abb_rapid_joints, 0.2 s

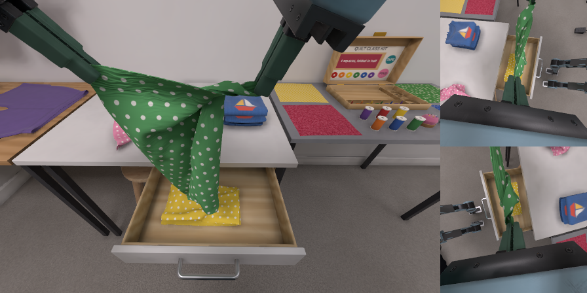R joints 145 27 -64 101 108 -101 -9, 452 -58 1114, 20 28 -94, 98 0 21, 2. L joints 135 45 -50 106 113 -100 -22, 454 166 1132, 20 -50 -84, -97 1 -24, 2. Torso joints 294. Base. Head 0 42. Camera 232 0 1201, 74 0 -67, 0 -100 0
T_ROB_R: MoveAbsJ [145.0,26.5,-64.2,101.0,107.7,-101.3,-9.0], vmax, fine, tool0;
T_ROB_R: g_MoveTo 2.3;
T_ROB_L: MoveAbsJ [134.5,45.4,-49.8,106.2,112.9,-99.6,-22.1], vmax, fine, tool0;
T_ROB_L: g_MoveTo 1.9;
Set_torso [293.7];
Set_base [0.0,0.0,0.0];
Set_head [0.0,42.0];

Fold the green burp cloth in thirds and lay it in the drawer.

T_ROB_R: MoveAbsJ [145.0,26.5,-64.2,101.0,107.8,-101.5,-9.0], vmax, fine, tool0;
T_ROB_R: g_MoveTo 1.4;
T_ROB_L: MoveAbsJ [134.6,45.4,-49.8,106.1,112.9,-99.7,-22.1], vmax, fine, tool0;
T_ROB_L: g_MoveTo 0.0;
Set_base [0.2,-0.1,0.0];
